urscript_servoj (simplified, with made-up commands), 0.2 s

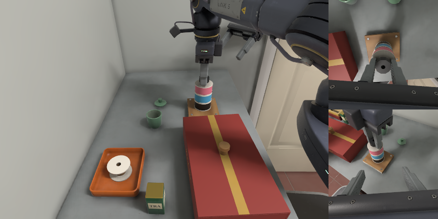R joints 10 -8 -16 124 38 43 84, 400 -265 168, 57 48 -67, 64 -77 0, 78. L joints -26 67 45 52 -52 92 -124, 486 -160 125, 0 0 -100, -12 -99 0, 30. Torso joints 419. Base. Camera 528 408 415, 13 -80 -58, -99 -11 -6
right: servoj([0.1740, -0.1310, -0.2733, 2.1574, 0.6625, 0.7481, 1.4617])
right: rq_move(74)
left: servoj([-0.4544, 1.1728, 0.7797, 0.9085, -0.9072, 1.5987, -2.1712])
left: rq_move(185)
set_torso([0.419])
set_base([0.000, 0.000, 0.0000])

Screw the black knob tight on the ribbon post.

left: servoj([-0.4587, 1.1708, 0.7677, 0.9040, -0.8964, 1.5975, -2.1139])
left: rq_move(255)
set_base([0.000, 0.000, 0.0002])
